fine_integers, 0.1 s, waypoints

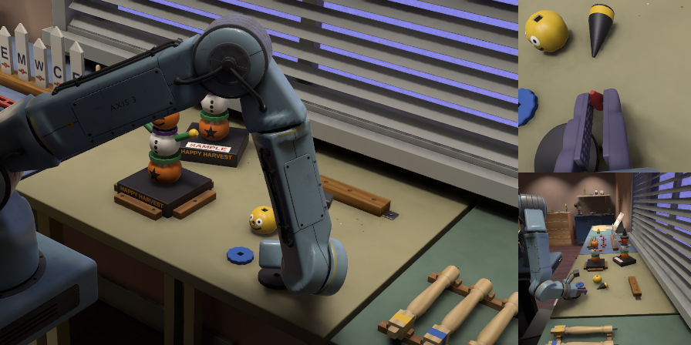R 439 -332 37, 73 51 -45, 58 -82 1, 11. Camera -616 -949 817, 73 50 -46, 58 -81 5
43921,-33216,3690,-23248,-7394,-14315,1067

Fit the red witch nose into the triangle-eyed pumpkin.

43774,-32368,5100,-23375,-7153,-14341,0
